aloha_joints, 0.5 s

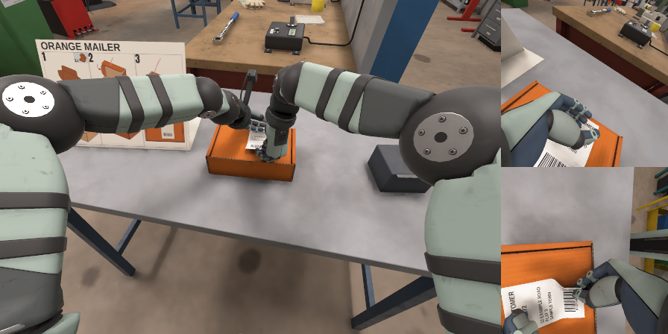R joints 130 -8 36 65 26 -61 152, 580 28 85, 49 48 -73, -67 -32 -67, 0, tips 13 34 104, 19 41 105, 4 44 105, -10 38 102. L joints 124 18 51 84 32 0 59, 666 34 108, 37 -79 -48, -63 -59 49, 20, tips 12 -23 104, 17 -56 105, 3 -56 105, -10 -56 102. Torso joints 563. Base. Camera 134 10 495, 67 8 -73, 12 -99 0
[2.167, 0.310, 0.885, 1.469, 0.559, -0.002, 1.035, 0.25, 0.012, -0.023, 0.104, 0.017, -0.056, 0.105, 0.003, -0.056, 0.105, -0.010, -0.056, 0.102, 2.272, -0.141, 0.628, 1.127, 0.454, -1.068, 2.652, 0.00, 0.013, 0.034, 0.104, 0.019, 0.041, 0.105, 0.004, 0.044, 0.105, -0.010, 0.038, 0.102, 0.563, 0.000, 0.000, 0.000]

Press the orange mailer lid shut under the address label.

[2.136, 0.308, 0.876, 1.471, 0.539, 0.027, 1.034, 0.25, 0.013, -0.023, 0.104, 0.017, -0.056, 0.105, 0.003, -0.056, 0.105, -0.011, -0.057, 0.102, 2.255, -0.149, 0.621, 1.104, 0.453, -1.091, 2.650, 0.00, 0.017, 0.045, 0.100, 0.017, 0.033, 0.102, 0.004, 0.043, 0.103, -0.010, 0.039, 0.102, 0.562, 0.000, 0.000, 0.000]
